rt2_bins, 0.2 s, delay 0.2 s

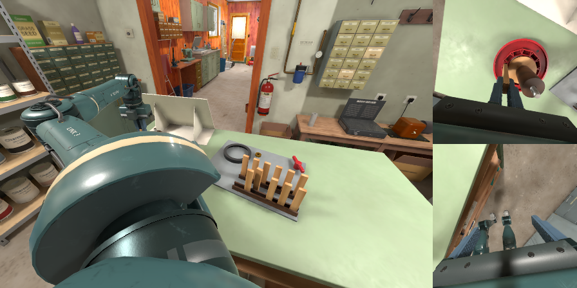R 379 -171 1079, 0 0 -100, 0 -100 0, 110. L 54 765 1029, 0 0 -100, 85 -53 0, 11. Base. Head 63 35. Camera 70 78 1389, 37 72 -58, 89 -46 0

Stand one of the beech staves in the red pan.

0 128 128 128 128 128 128 0 128 127 121 128 128 128 255 128 128 128 128 128
